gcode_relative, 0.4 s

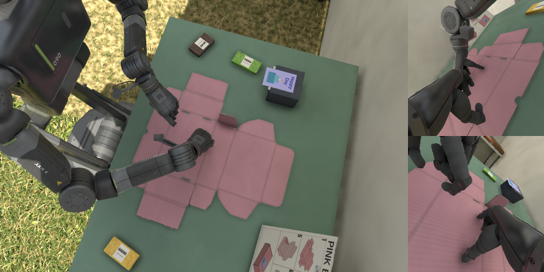R 452 -37 14, 1 1 -100, 27 96 1, 67, tips 15 -11 123, 14 99 126, 6 44 75, -10 40 66, -21 39 60. L 323 8 69, 15 -5 -99, -85 50 -15, 29, tips 16 -17 107, 16 -77 108, 6 -44 74, -10 -40 66, -21 -39 60. Base. Camera 544 -383 1153, -7 32 -94, 96 29 3

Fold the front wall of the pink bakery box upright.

T1 G91 G1 X-59.5 Y20.0 Z0.9 A0.0 B0.0 C0.0 S51.9
T1 M100 (thumb) 0.6 -1.2 -0.2
T1 M100 (index) 0.7 5.8 -1.1
T2 G91 G1 X-87.4 Y31.1 Z0.5 A1.0 B-9.6 C-12.7 S29.0
